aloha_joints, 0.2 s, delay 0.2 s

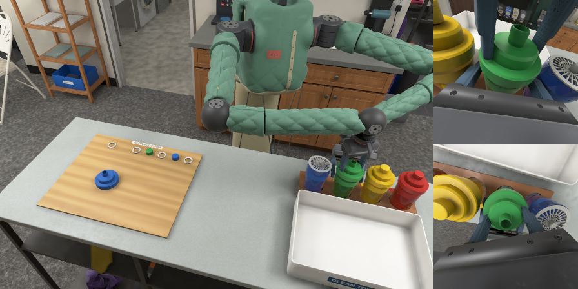R joints 84 20 -83 95 -95 96 -106, 766 77 176, 0 0 -100, 2 -100 0, 66. L joints 88 47 -112 124 -5 -52 -82, 765 78 117, 85 -39 -34, -42 -91 0, 92. Torso joints 740. Base. Camera 1441 -554 987, -73 14 -67, 18 98 1
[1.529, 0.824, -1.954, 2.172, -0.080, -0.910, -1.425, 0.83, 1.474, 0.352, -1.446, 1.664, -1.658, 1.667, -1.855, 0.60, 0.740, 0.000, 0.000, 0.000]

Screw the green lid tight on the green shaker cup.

[1.530, 0.822, -1.952, 2.171, -0.076, -0.910, -1.424, 0.49, 1.438, 0.351, -1.416, 1.667, -1.692, 1.685, -1.040, 0.51, 0.739, 0.000, 0.000, 0.000]
